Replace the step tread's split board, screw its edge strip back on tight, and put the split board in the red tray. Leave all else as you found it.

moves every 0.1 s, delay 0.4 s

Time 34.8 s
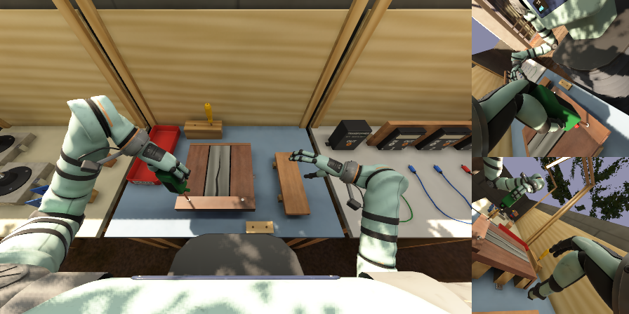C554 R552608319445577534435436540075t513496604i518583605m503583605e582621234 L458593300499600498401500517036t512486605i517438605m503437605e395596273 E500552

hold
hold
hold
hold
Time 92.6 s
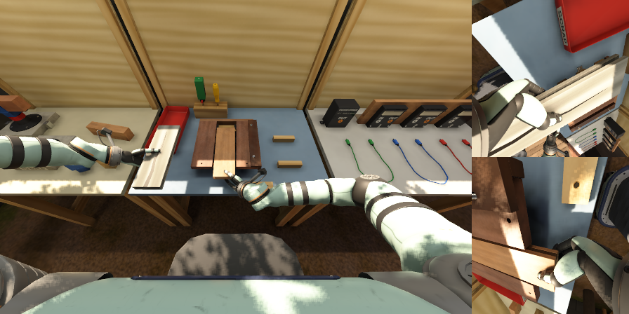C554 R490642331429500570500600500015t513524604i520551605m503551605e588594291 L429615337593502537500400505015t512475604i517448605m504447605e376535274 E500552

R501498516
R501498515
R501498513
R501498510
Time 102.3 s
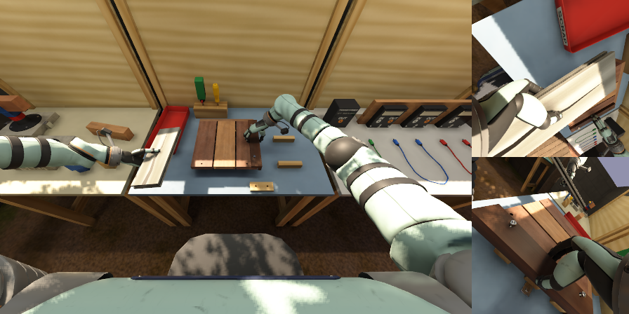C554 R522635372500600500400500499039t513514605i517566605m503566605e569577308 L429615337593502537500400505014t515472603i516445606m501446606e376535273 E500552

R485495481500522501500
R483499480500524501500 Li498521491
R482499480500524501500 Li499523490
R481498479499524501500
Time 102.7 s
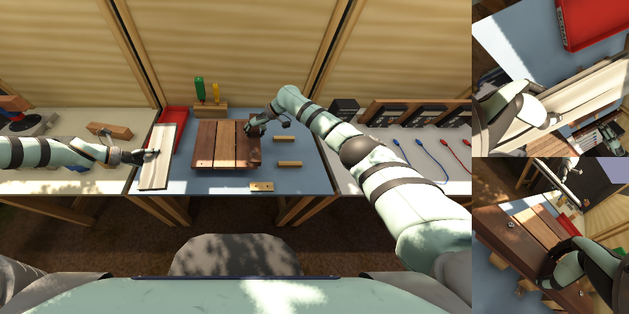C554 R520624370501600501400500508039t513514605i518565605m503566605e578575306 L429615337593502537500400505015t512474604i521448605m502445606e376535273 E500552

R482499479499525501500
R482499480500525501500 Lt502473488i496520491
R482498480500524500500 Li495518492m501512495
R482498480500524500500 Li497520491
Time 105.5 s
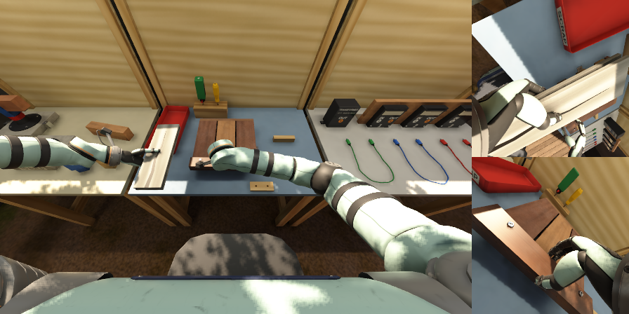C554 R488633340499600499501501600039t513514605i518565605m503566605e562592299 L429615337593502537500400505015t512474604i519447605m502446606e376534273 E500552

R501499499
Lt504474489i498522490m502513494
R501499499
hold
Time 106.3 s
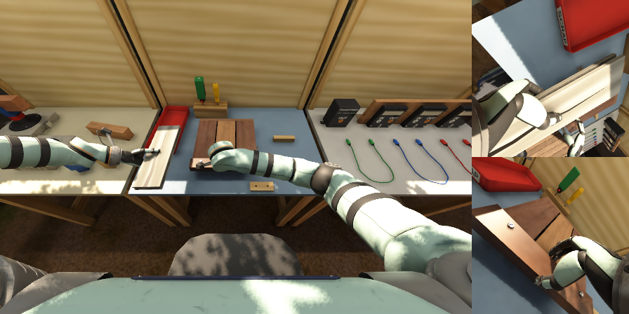C554 R488634340499600499501501600039t512514605i518565605m503566605e562593299 L429615337593502537500400505015t512474604i514447605m503447605e376534273 E500552

R501500499
hold
Rt504532489i498477494m501489498
Lt502473488i502524489
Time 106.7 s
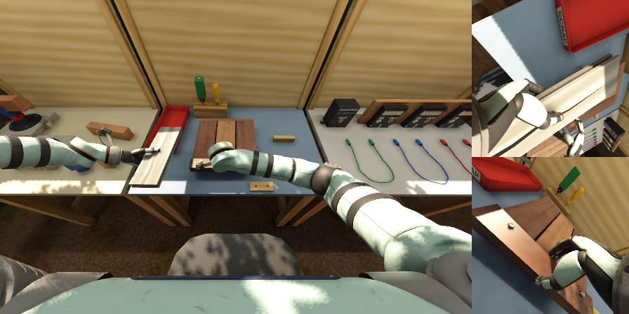C554 R488634339499600499501501600039t512514605i518565605m503566605e562593299 L429615337593502537500400505015t514475604i519447605m503447605e376534273 E500552

hold
R501499499t503525493i500483496m500492498
Rt501509499i500494500m500497500 Lt502473488i500522490
Rt500499500i500501500m500501500
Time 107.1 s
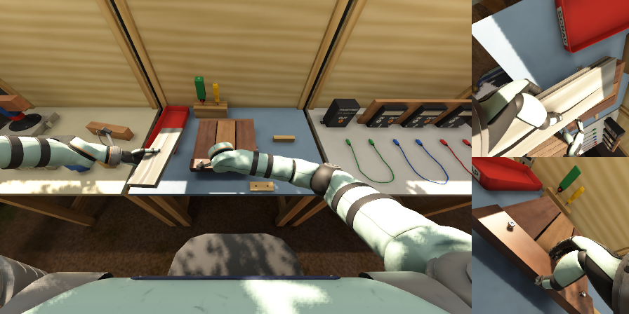C554 R488635340499600499501501600039t513514605i518565605m504566605e562593298 L429615337593502537500400505015t513474604i514447605m502447605e376534273 E500552

Rt500499500i500501500m500502500
Rt500499500i500502500m500502500
Rt500499500i500503500m500503500
Rt500495500i500506500m500506500
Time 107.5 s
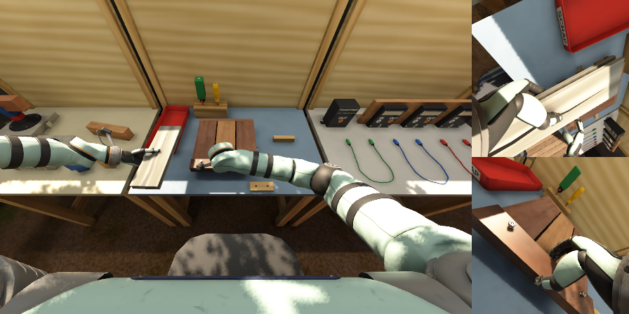C554 R488635340499600499501501600040t513513604i517565605m504566605e562593299 L429615337593502537500400504015t512474604i517447605m503447605e376534273 E500552

Rt501488499i500513500m500513500
Rt500486500i501520499m500520500
Rt500489500i501518498m500521499
Ri501505499m500517498 Lt501473488i501523489
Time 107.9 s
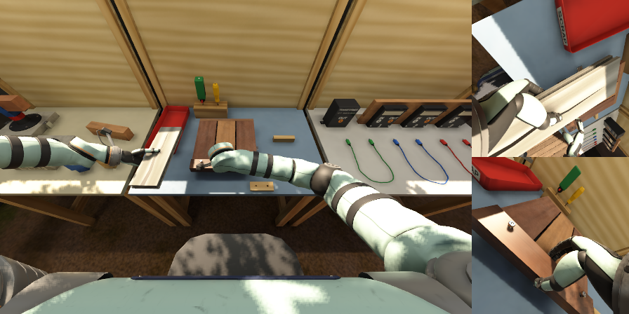C554 R488635340499600499501501600045t512511605i517567605m504568605e562593299 L429615337593502537500400505015t512474604i515447605m502447605e376535274 E500552

Ri500495501
Rm500496501
Rm500490502 Li498521491
Rm500489501 Lt505473489i498519492m501513495
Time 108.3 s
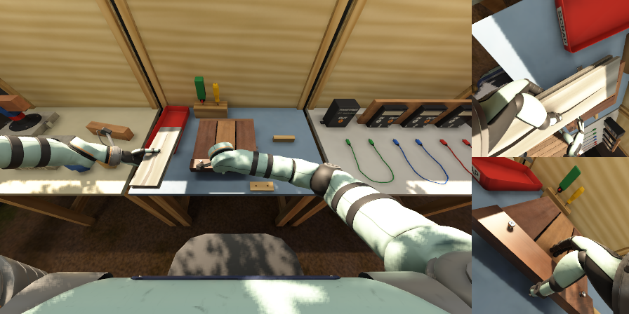C554 R488635340499600499501501600078t512497605i518588605m504587605e562593299 L429615337593502537500400504015t512474604i515447605m502447605e376535274 E500552

Rt500501500m500492501
Rm500494500 Lt508473489i494515494m501514494
hold
Lt510473488i495515493m500515493
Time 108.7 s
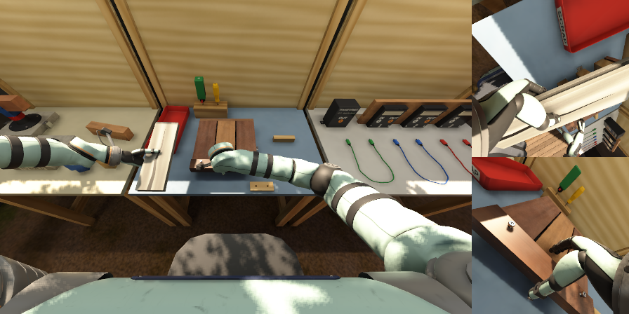C554 R488635340499600499501501600079t512495604i518584605m504590605e562593298 L429615337593502537500400505015t509474604i520449605m503445606e376534273 E500552

Li497519491
R501495498m499498501
R501480498
R503464500m500501500
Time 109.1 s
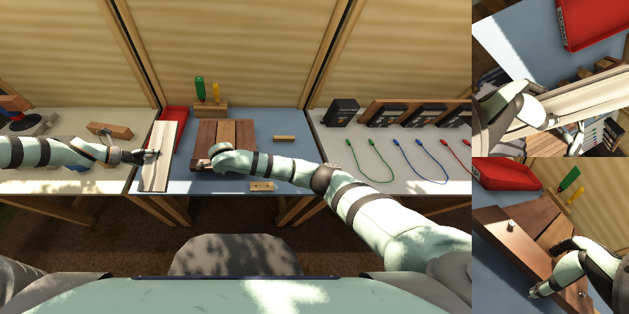C554 R488635340499600499501501600074t512496605i518583605m504583605e562593299 L429615337593502537500400504015t508474604i520448605m504445606e376535273 E500552

R509457504500501500500e503486509
R515457508500502500500m500502500 Lt508473488m500513495
R523460514500503500500m500501500
R531463518500505500500
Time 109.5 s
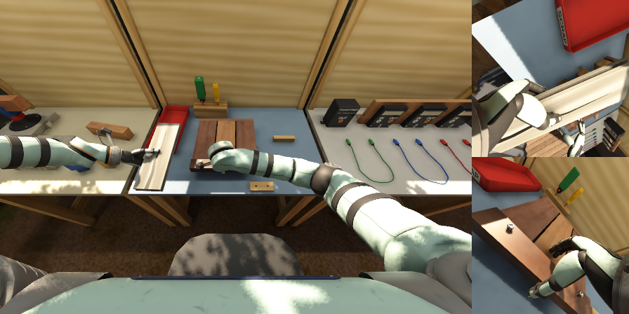C554 R488632339499600499501501600073t512496605i518583605m503581605e562592299 L429615337593502537500400505015t511474604i521448605m503445605e376534273 E500552

R533464520500506500500
R533465520500505499500
R533465520500505499500 Li495521490m501511495
R531467518500505500500
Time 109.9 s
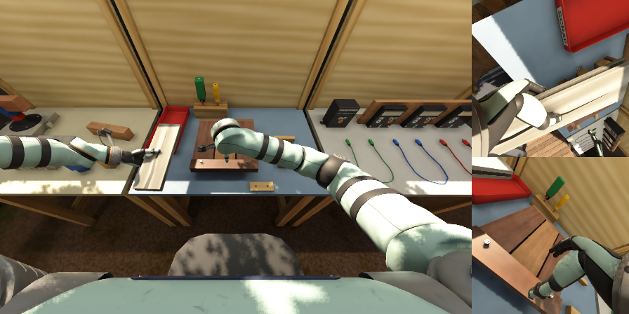C554 R494614344499600499504501600074t512496605i518583605m503583605e565587303 L429615337593502537500400505015t512474604i521448605m503446606e376535274 E500552

R519479510
R507492502 Lt506471487i491518492m501512495
hold
hold
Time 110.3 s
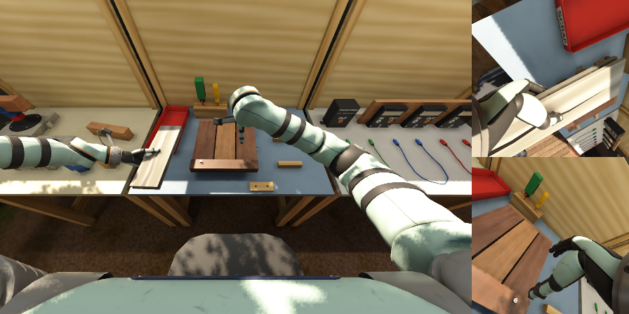C554 R508599353499600498512502599074t512496605i518583605m503583605e572580306 L429615337593502537500400505015t514475604i523448605m503447605e376535273 E500552

Li490518491m500513494 B501501501
R501499499 B504506508
B510515522
Lt507472487m501509496 B518526538
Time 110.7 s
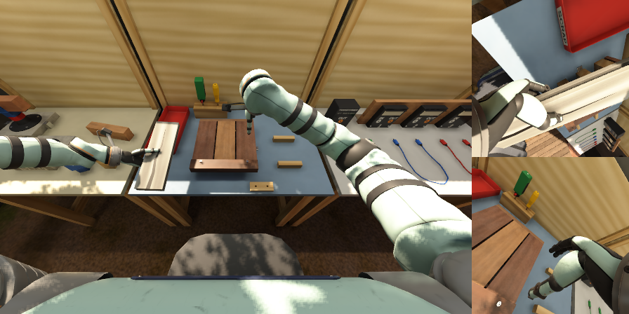C554 R513594356499600498514502599074t512496605i518583605m503583605e575577307 L429615337593502537500400505015t513476604i527450604m504446606e376535273 E500552

Lt500473488i504523490m501505498 B524535551
Lt495475489i504524490 B528542560
B531548567
Lt493475489i502525489 B532550570
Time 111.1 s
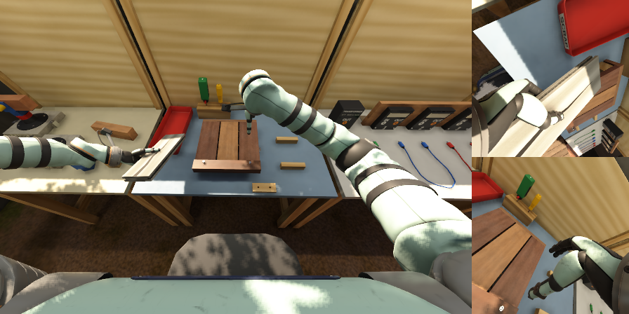C554 R512594357498600499514501599074t512496605i518583605m503583605e572577308 L428614338593502538501400504013t519474604i513447605m503451604e373535275 E500552

B531548569
B529544563
Lt496475489m501509497 B525538554
B519529542
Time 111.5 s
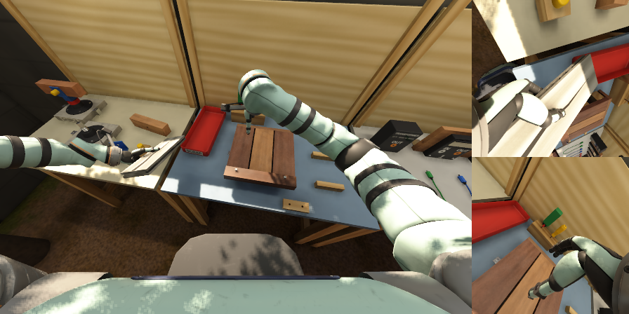C554 R512595356499600498514502599074t512496605i518583605m503583605e574577306 L429616337593502537500400505013t521473604i516445605m503450604e375535273 E500552

B513519528
B506508512
Lm500511494
hold
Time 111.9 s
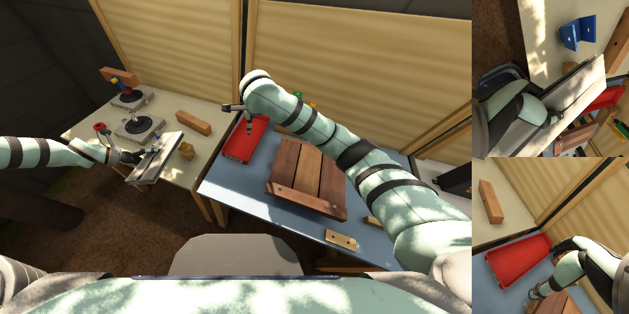C554 R513594356499600498514502599074t512496605i518583605m503583605e577577305 L430616336593502537500400505014t516473604i515445605m503448605e377534272 E500552

hold
hold
hold
hold
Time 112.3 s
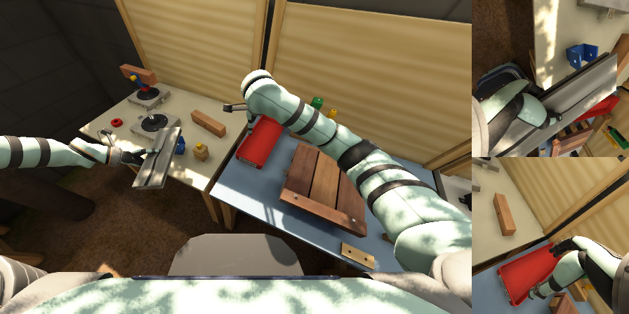C554 R514594356499600499514502599074t512496605i518583605m503583605e577577305 L430615336593502537500400505015t512474604i516446605m504447606e377534272 E500552

hold
hold
hold
R519497509500502500500
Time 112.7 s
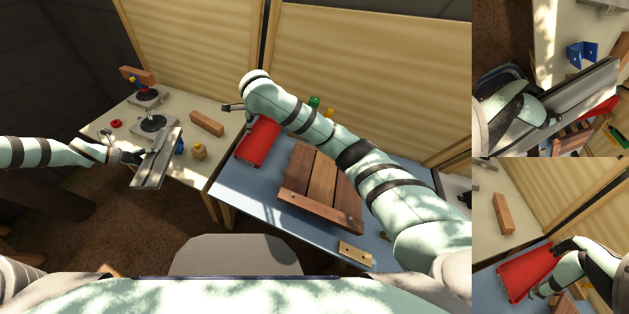C554 R512594356499600499514502599074t512496605i518583605m503583605e574577307 L429615337593502537500400505015t511474604i516447605m503447605e376535274 E500552

R536496521500504500500
R543496525500505500500
R543497524501505500500
R543496523501505500500
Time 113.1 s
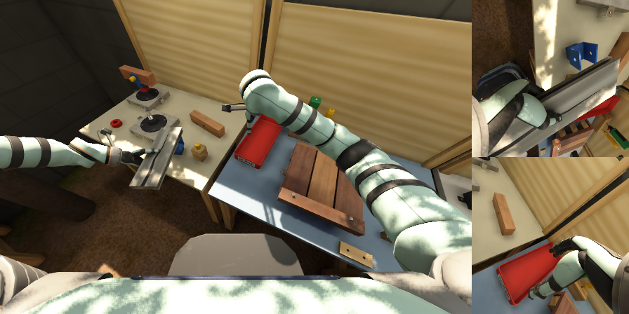C554 R513594356499600499514501599074t512496605i518583605m503583605e575577307 L429615337593502537500400504015t511474604i516447605m503447605e376535273 E500552

R543495523501505499500
R542496523501505499500
R542496524501505500500
R542496524501505500500
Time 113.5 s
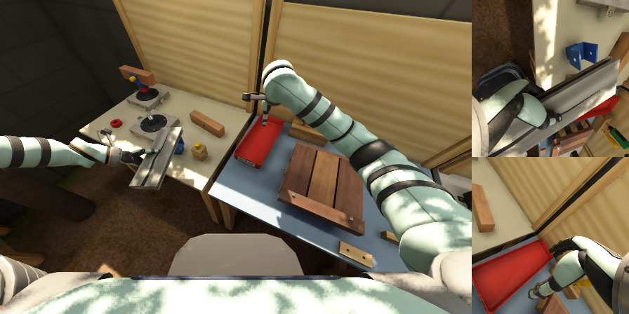C554 R529593367499600499521502598074t512496605i518583605m503583605e584575305 L429615337593502537500400505015t511474604i516447605m503447605e376535273 E500552

R543496524501505500500
R543498524501505499500 Lt502473488m501511496
R543499524501505499500
R542499523501505500500
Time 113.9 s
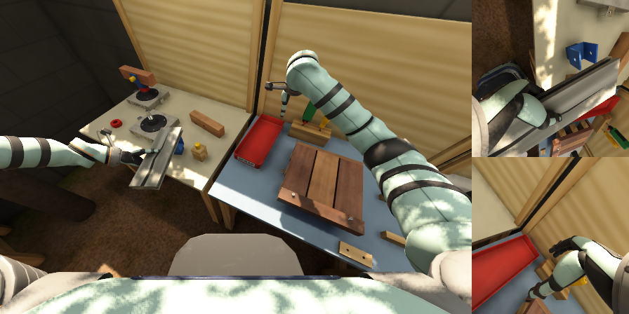C554 R547592378499600499528501596074t512496605i518583605m503583605e590572304 L429615337593502537500400504015t511474604i516447605m503447605e376535273 E500552

R542499523501505500500
R542500524501505499500
R539500522501504499500
R524499512501503500500 Lt505474488i501523489
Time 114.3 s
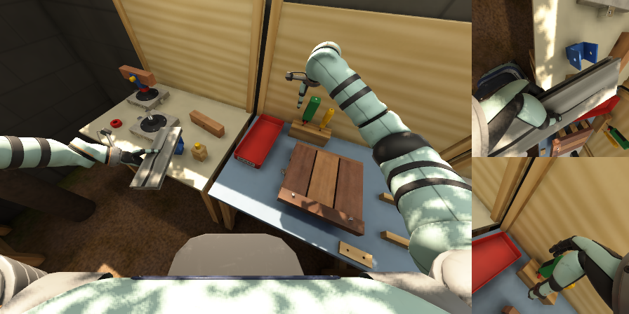C554 R566592389500600499535501594074t512496605i518583605m503583605e592568304 L429615337593502537500400505015t511474604i516447605m503446605e376535273 E500552

R508498503
hold
hold
hold
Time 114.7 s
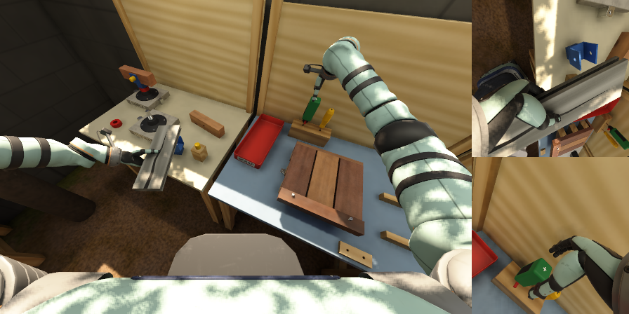C554 R584592400500600499542501591074t512496605i518583605m503583605e590561307 L429615337593502537500400504015t509474604i516447605m503446606e375535273 E500552

R500499498 Lt506473488i500522490
R499499498
R499499498
Lt506473488i497520491
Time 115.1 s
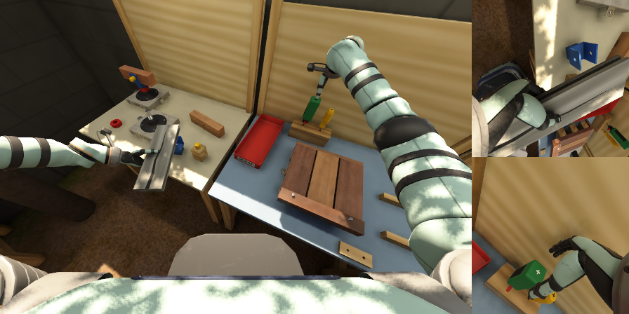C554 R586592401500600500543500590074t512496605i518583605m503583605e589560307 L429615337593502537500400504015t509474604i516447605m503446606e375535273 E500552

hold
Lt507472488i495518492m500513494
Li491513494
R502506498501498500500t500505500i500496500m500495500
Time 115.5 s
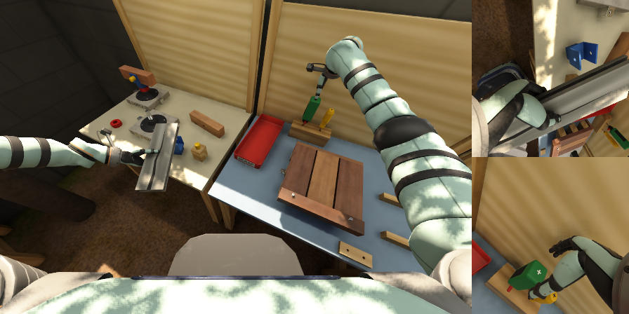C554 R585592401500600500543500590074t512496605i518583605m503583605e589560307 L429615337593502537500400505015t510474604i520448605m504446606e375535273 E500552

R505518497501496501500 Lt510472488i495518492
R506527497501496502500i500496500m500495500 Lt509473488i498522490
R504529498t500504500i500496500m500495500 Lt506474488i500524489m500511495
R501530498t500504500i500496500m500495500
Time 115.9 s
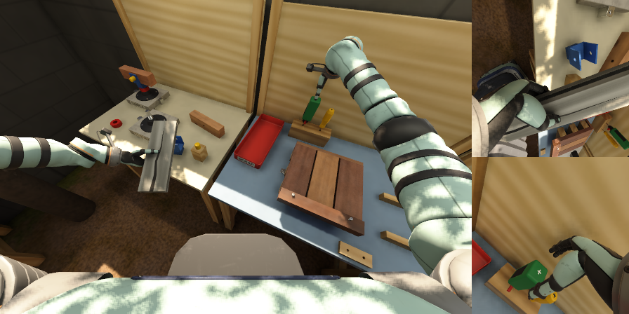C554 R585592401500600500543500590074t512496605i518583605m503583605e589561307 L429615337593502537500400504015t509474604i522449605m504445606e375535273 E500552

R500530498t500504500i500496500m500495500 Lt500473488m500508497
R500522499t500504500i500496500m500495500
R500509498t500504500i500496500m500495500
Rt500504500i500496500m500495500
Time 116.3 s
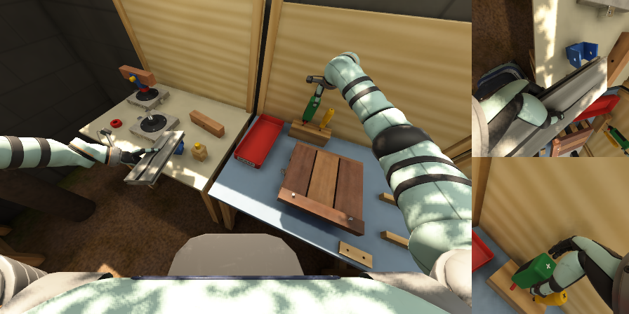C554 R587603401498600501538500592063t513501605i518578606m503577605e590566305 L429615337593502537500400505014t517474604i518446605m503448605e375535273 E500552

R501498498t500504500i500496500m500495500
Rt500504500i500496500m500495500 Lt499473488i501525489
Rt500504500i500495500m500495500
Rt500504500i500495500m500500499
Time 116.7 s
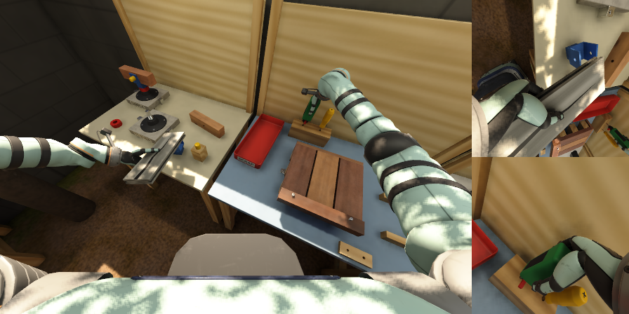C554 R587613401498600501538500592053t513506605i518573606m503570605e589570305 L429615337593502537500400505014t516474604i515446605m502449605e376535273 E500552

Rt500504500i500495500m500501500 Li499524489
Rt500499500i500494500
Rt500505499i500496499m500498500 Lt504474489i498523490m501512495
Rt501518497i500489498m500494499
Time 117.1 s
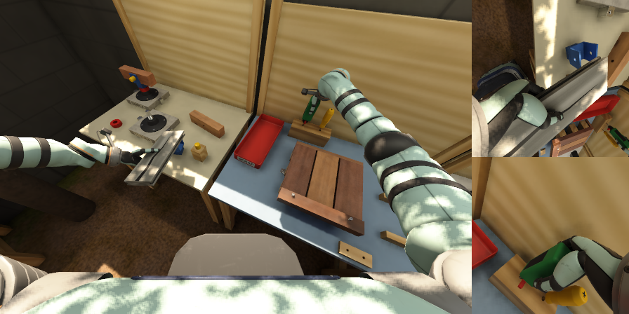C554 R587613401498600501538500592043t513511605i518568606m503565605e589570305 L429615337593502537500400505014t514474604i518446605m502448605e375535273 E500552

Rt502530492i500482495m500490497
Rt503532490i499479494m500490497 Lt506473488i496519492
Rt503532490i499477494m500488497
hold
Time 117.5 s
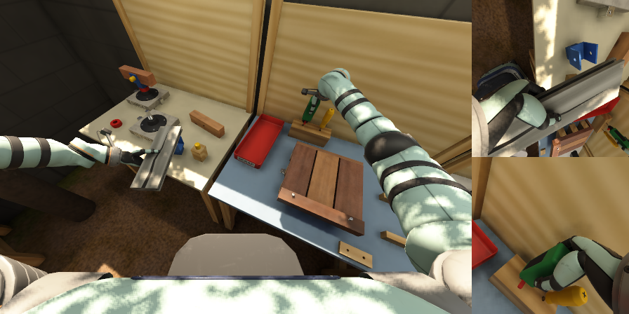C554 R587613401498600501538500592040t513512605i518564606m503566605e589570305 L429615337593502537500400505015t511474604i519446605m502446606e375535273 E500552

Lt508472487
Rt504532489
hold
hold
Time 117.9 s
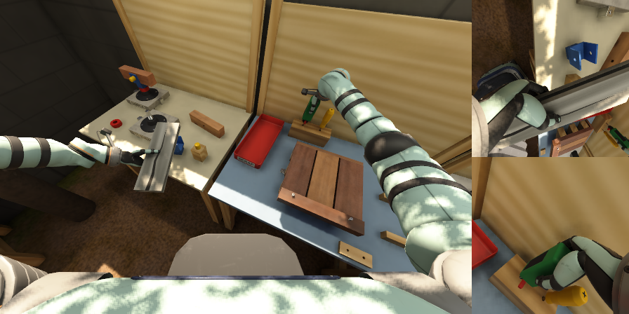C554 R587613401498600501538500592036t512515604i517563605m503564605e589570305 L429615337593502537500400504015t510475604i523449605m503445606e375535273 E500552

R501497498
Lt508472487i493519491m501513494
hold
hold
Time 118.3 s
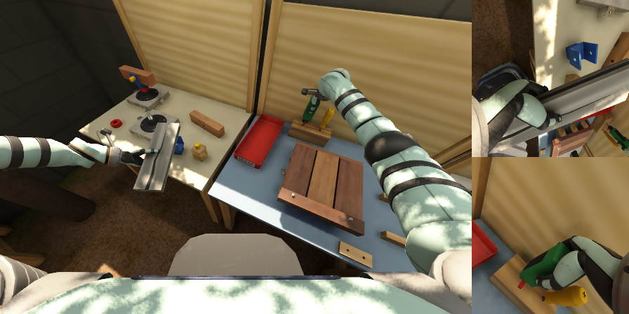C554 R587613401498600501538499592036t513515604i518563606m503563605e589570305 L429615337593502537500400505015t511475604i523449605m503446606e375535273 E500552

R501479497
R502460497501499500500
R502452497 Lt507472487i494521490
R501454495500499501500e505480503
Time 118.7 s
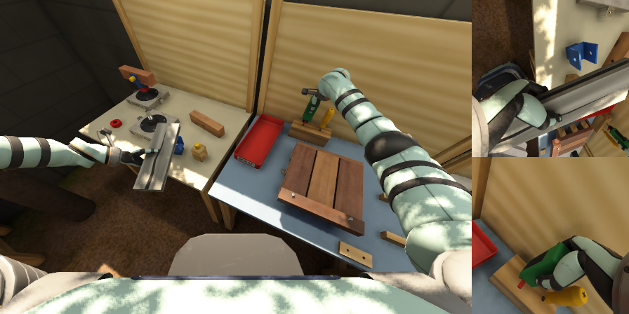C554 R587613401498600501538500592036t513515604i518563606m503563605e589570305 L429615337593502537500400505015t512475604i522449605m503446606e375535273 E500552

R498459490500496501500e509486499
R496468483500492500500e515494494
R492480476500488499500e520503487
R490490469500484500500e524509482
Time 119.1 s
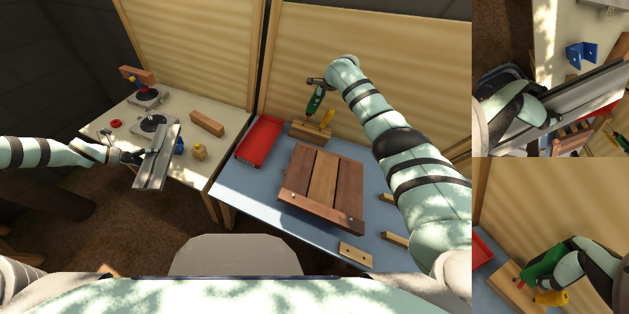C554 R587600401498600502538499593036t513515604i518563606m503563605e591565305 L429615337593502537500400505015t513475604i522448605m503446606e375535273 E500552

R488495465500482500500
R488496464499481500500t502532490i499477493
R488496465499481500500
R487496466500481500500 Li495523489m501511495
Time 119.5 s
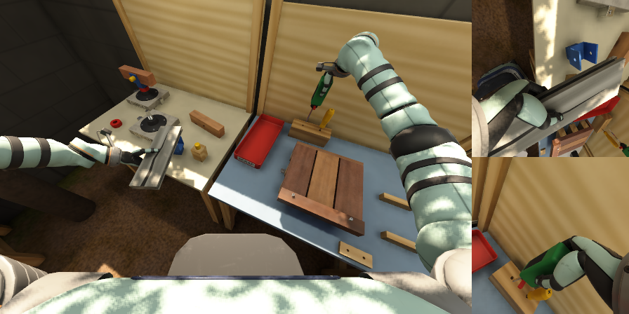C554 R585587395498600502527498596036t513515604i518563606m503563605e599563301 L429615337593502537500400505015t515475604i521448605m503447605e375535273 E500552

R487496466500482500500
R488495465499482500500
R488496465499481500500
R487496465499481500500
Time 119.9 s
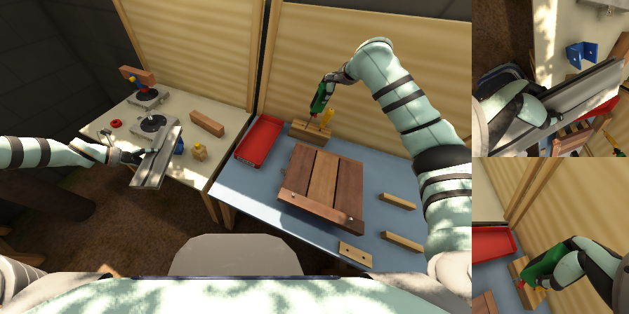C554 R579586380499600502500498600036t513515604i517563606m503563605e609567292 L429615337593502537500400505015t515475604i521448605m503447605e375535273 E500552

R487496466499482500500
R487495466499481500500
R487496465500481500500
R487496465500482500500
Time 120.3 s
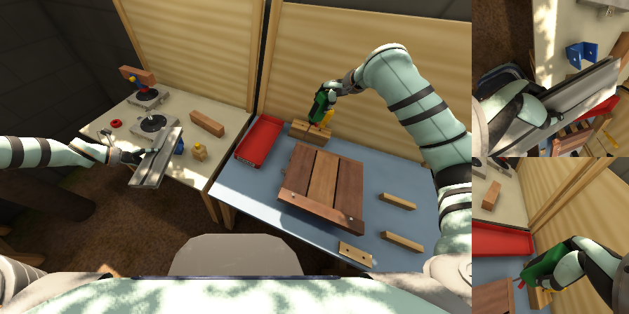C554 R574585366499600502472498596036t513515605i517563606m503563605e617568284 L429615337593502537500400505015t515475604i520447605m504447605e375535273 E500552

R488495466499482500500e506503489
R487496466499481500500t501532489e505503490
R487497466499481500500e505501490
R487497465499481500500
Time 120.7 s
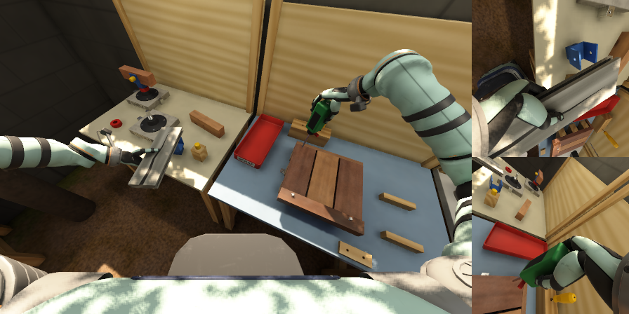C554 R568584351500600502447498585036t513515605i517563606m503563605e622568277 L429615337593502537500400505015t515475604i520447605m504448605e375535273 E500552

R487499464499482500500
R486501462500482501500 Lt504472487m500510496
R485503460500481501500
R485505460499481500500e502508492
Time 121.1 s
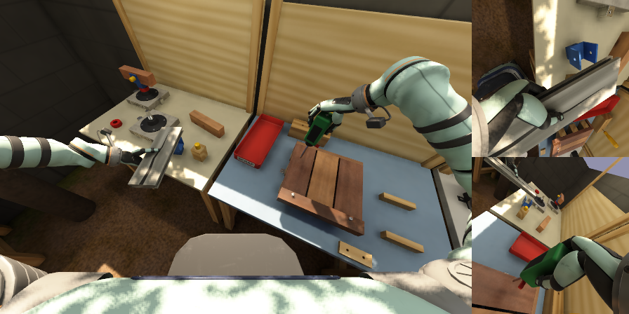C554 R563583337500600501425499567036t512515604i517563606m503563605e625568272 L429615337593502537500400505015t515475604i520447605m504448605e375535274 E500552

R485506460499482500500
R486505463499483500500
R491502476499489500500
hold
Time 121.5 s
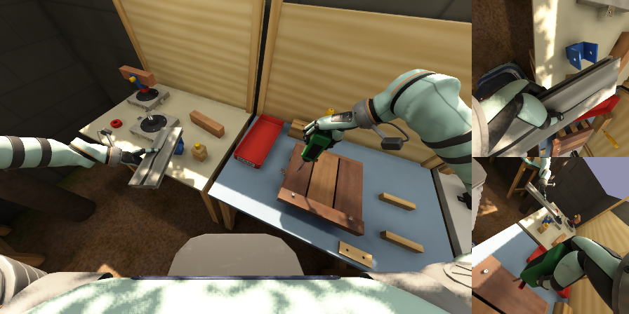C554 R556584321500600502410499544036t511515604i517563606m503563605e627569266 L429615337593502537500400505015t515475604i520447605m504447605e375535274 E500552

hold
hold
Lt503472487
hold
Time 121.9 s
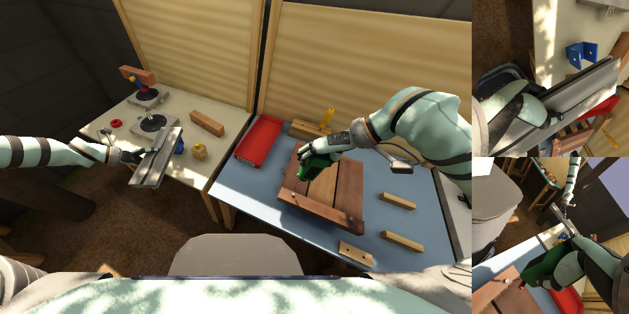C554 R551586307501600501402501522036t511515604i517563606m503563605e628571264 L429615337593502537500400505015t515475604i520447605m504447605e375535274 E500552

R500498498t504532489
hold
R500498499
R500498499
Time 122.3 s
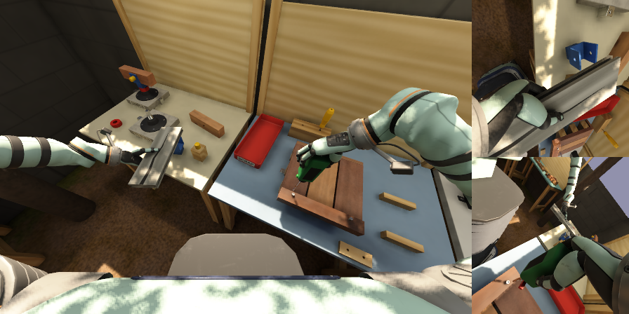C554 R551586307500600501402500522036t511515604i517563606m503563605e628571264 L429615337593502537500400505015t515475604i520447605m504447605e375535274 E500552

hold
R501498498
R502501495
R504504492
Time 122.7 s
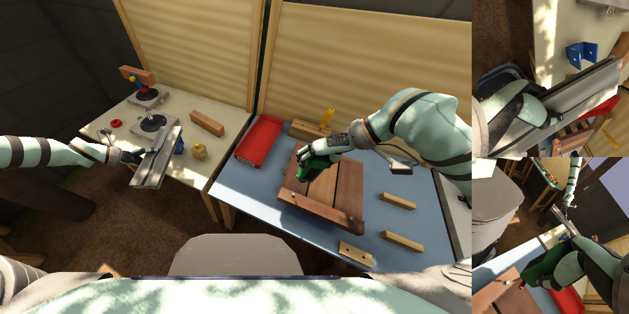C554 R551586307500600501402500522036t512515604i517563606m503563605e628571264 L429615337593502537500400505015t514475604i520447605m504447605e375535274 E500552

R503505493
R501506496
R501508499
R501509499
